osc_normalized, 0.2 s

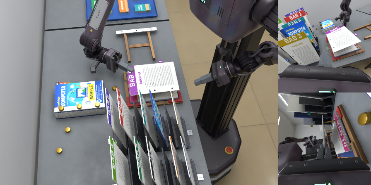R 328 -204 91, -38 92 -7, -5 -9 -99, 3. L 183 55 173, 75 -43 -51, -63 -69 -36, 0. Base. Camera 852 582 1252, -34 -47 -82, -81 58 0

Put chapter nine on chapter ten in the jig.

[-0.002, 0.001, -0.022, 0.000, 0.000, 0.000, 1.00, 0.000, 0.000, 0.000, 0.000, 0.000, 0.000, 1.00, 0.000, 0.000, 0.000]
